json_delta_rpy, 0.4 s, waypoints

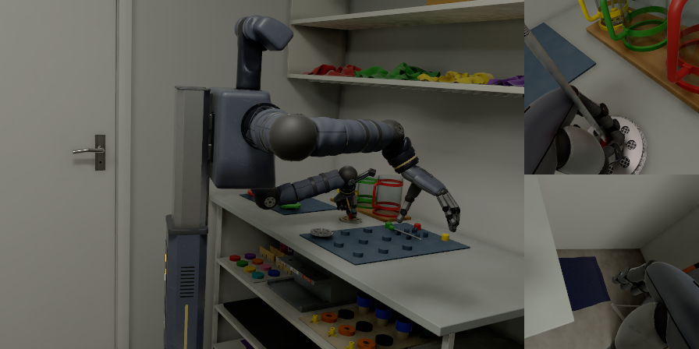R 399 -440 240, 0 0 -100, 87 -50 0, 96, tips 15 -12 123, 21 106 124, 4 106 125, -13 107 122, -28 104 102. L 579 399 27, 34 0 -94, -1 -100 0, 0, tips 17 -44 121, 22 -52 123, 6 -66 124, -10 -40 62, -21 -39 56. Base. Camera -263 -1557 565, 23 96 -19, 97 -22 5

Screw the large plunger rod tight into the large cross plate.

{"left": {"position": {"x": -1.3, "y": 1.5, "z": -3.0}, "rotation": {"roll": 0.1, "pitch": -0.1, "yaw": -10.6}, "thumb": {"thumb_x": 0.6, "thumb_y": -9.2, "thumb_z": -3.5}, "index": {"index_x": 0.0, "index_y": 2.0, "index_z": -1.0}, "middle": {"middle_x": -1.0, "middle_y": 9.0, "middle_z": -3.0}, "ring": {"ring_x": 0.1, "ring_y": -1.0, "ring_z": -4.0}, "little": {"little_x": 0.3, "little_y": -0.6, "little_z": -3.3}}}
